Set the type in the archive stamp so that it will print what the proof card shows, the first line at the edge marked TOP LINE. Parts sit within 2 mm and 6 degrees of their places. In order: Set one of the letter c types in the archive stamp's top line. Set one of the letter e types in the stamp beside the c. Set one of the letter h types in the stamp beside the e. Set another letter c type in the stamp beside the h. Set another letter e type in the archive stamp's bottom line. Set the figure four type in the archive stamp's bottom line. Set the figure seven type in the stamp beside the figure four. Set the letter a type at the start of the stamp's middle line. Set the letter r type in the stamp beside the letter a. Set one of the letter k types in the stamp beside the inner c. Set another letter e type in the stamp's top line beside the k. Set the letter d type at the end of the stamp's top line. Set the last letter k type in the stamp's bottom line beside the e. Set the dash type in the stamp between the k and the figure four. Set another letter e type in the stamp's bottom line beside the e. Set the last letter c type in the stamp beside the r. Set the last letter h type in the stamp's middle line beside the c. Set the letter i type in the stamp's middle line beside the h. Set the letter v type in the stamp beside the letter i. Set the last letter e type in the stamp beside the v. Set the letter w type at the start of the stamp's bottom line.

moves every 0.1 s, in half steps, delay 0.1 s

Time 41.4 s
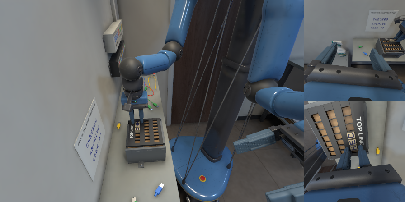C537 R484609366500600500400500495025e525562433 L542566286409542496503516599094e594574362

R490484580
R485496601
R486504609
R486508609
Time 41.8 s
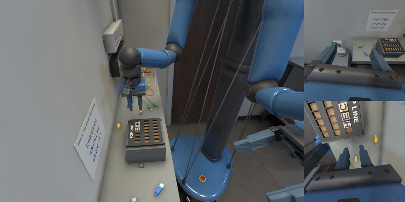C537 R481606384500600499400500495030e528567443 L542566286409542496503516599094e594574362

R487508610
R492508609
R496510607
R500512610
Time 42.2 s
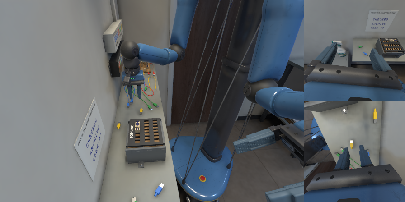C537 R479608408500600499400500495030e534572458 L542566286409542496503516599094e594574362

R502510611
R500508610
R498508610
R494510609
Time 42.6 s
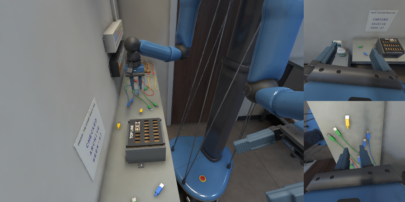C537 R479610433500600499400500495030e544574469 L542566286409542496503516599094e594574362

R494510609
R494508609
R493508611
R493510611
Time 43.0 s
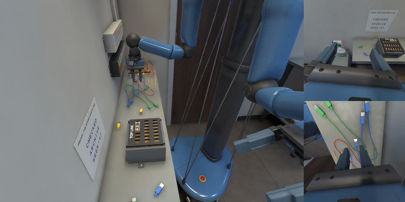C537 R478612457500600499400500495030e552574473 L542566286409542496503516599094e594574362

R491510611
R491510611
R493510611
R493508611
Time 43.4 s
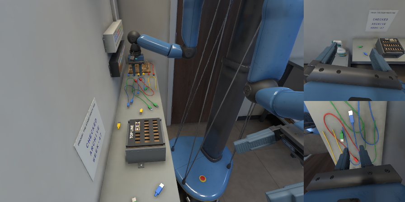C537 R477614481500600499400500495030e554574472 L542566286409542496503516599094e594574362

R491508611
R491510611
R491510613
R491508613
